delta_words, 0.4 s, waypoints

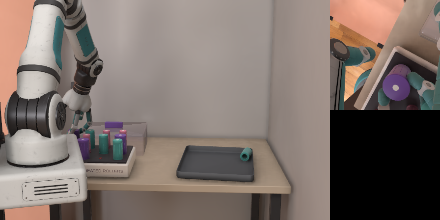R -345 425 1650, -37 91 21, 76 42 -49, 61, tips 0 -34 145, 93 -30 143, 26 31 146, -25 32 146, -93 -30 143. Base. Camera 554, 0 22 98, 100 0 0

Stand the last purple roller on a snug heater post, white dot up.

R near 1 open 22t500484501i518494487m503509501r495509500l482494488 B500500500
